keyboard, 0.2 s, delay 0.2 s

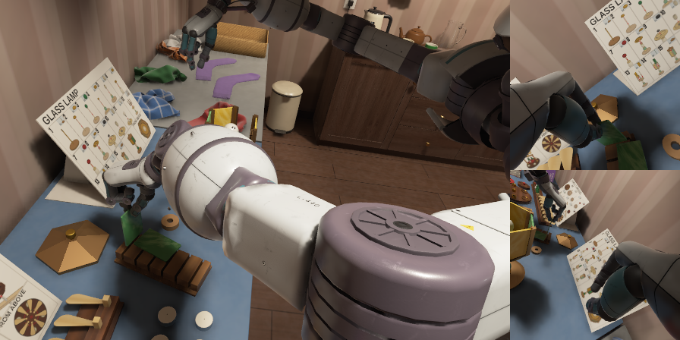R -126 413 1034, -7 100 -7, -70 -10 -71, 3, tips 21 41 153, 24 75 155, 9 54 93. L -204 575 550, -9 100 1, 98 9 -18, 0, tips 21 -47 152, 25 -66 155, 9 -55 81. Base. Camera 1481, 8 61 79, 99 -14 0

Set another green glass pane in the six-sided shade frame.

L> d10 r43 w8 e4 middle 0 -1 -1
